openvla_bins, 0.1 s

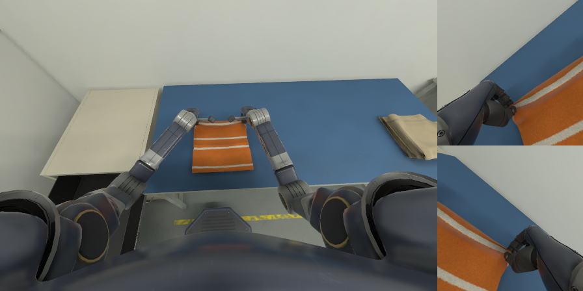R 133 -131 799, -1 37 93, -5 -93 37, 0, tips 18 46 121, 16 61 126, 4 55 125, -12 51 122, -27 52 109. L -118 -120 792, -1 37 93, 4 93 -37, 0, tips 18 -46 122, 17 -61 126, 4 -53 124, -12 -50 122, -28 -52 110. Base. Head -3 60. Camera 904, 0 -49 -87

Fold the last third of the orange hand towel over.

128 129 121 134 126 127 0 128 128 128 128 128 128 128 128 128 128 128 128 128 128 128 128 130 121 133 129 129 0 128 128 128 128 128 128 128 128 128 128 128 128 128 128 128 128 128 128 128 128
